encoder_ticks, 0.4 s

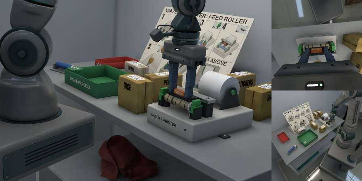R joints 48 13 2 125 -1 42 -28, 327 -276 109, 0 1 -100, 30 96 0, 50. Torso joints 478. Base. Camera -580 -784 399, 78 56 -28, 59 -80 5
2595,2199,2074,3472,2042,2524,1726,50,478,0,0,2048

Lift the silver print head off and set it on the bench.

2595,2189,2074,3468,2043,2538,1726,0,478,0,0,2048
